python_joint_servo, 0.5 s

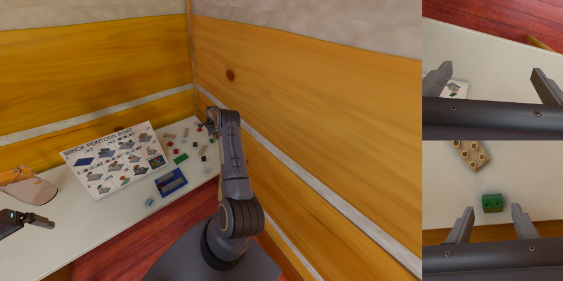R joints 32 61 -7 45 -11 62 70, 553 -543 789, 0 0 -100, 98 -17 0, 51. L joints -11 16 -18 96 -16 68 0, 441 298 1031, 0 0 -100, 0 100 0, 110. Torso joints 510. Base. Camera 32 -55 1523, 50 -46 -73, -68 -74 0
right.servo_j([0.556, 1.072, -0.126, 0.792, -0.193, 1.085, 1.214])
right.gripper.move(0.051)
left.servo_j([-0.193, 0.273, -0.316, 1.669, -0.286, 1.187, -0.006])
left.gripper.move(0.110)
torso.move(0.510)
base.move(0.000, 0.000, 0.000)

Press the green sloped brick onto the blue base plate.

right.servo_j([0.570, 1.129, -0.126, 0.767, -0.191, 1.052, 1.203])
